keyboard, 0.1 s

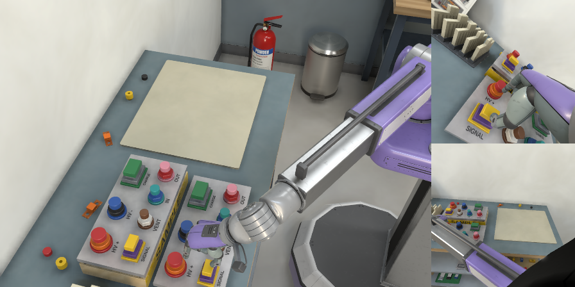R -31 993 561, -9 100 3, -96 -9 26, 31, tips 15 13 123, 15 81 123, 7 37 87, -8 31 78, -18 32 70. Base. Camera 1086, 1 72 69, 100 -1 0

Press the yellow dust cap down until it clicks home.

> d4 r15 w3 q2 z26 index 0 3 -1
